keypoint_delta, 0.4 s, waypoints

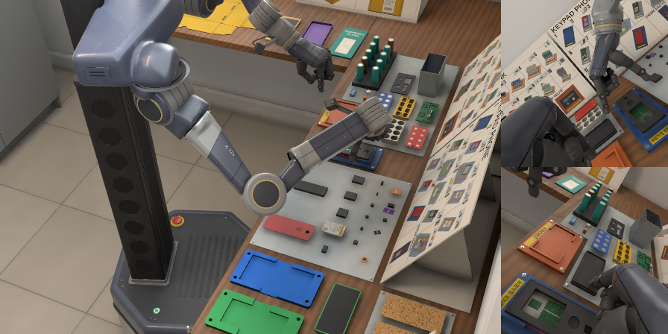R 204 1183 1312, -19 98 10, 41 -2 91, 71, tips 15 -12 123, 15 105 124, 6 44 74, -10 40 66, -22 39 59. L 117 1112 1462, 26 95 -16, -81 31 50, 0, tips 21 -44 81, 17 -47 124, 6 -44 74, -10 -40 66, -22 -38 59. Base. Camera 1992, -4 69 72, 100 6 0

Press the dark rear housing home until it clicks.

R501501488505499506494499493t500510501i500494501m500501499r500500500l500500500 L500500500t500500500i499499501m500500500r500500501l500500500
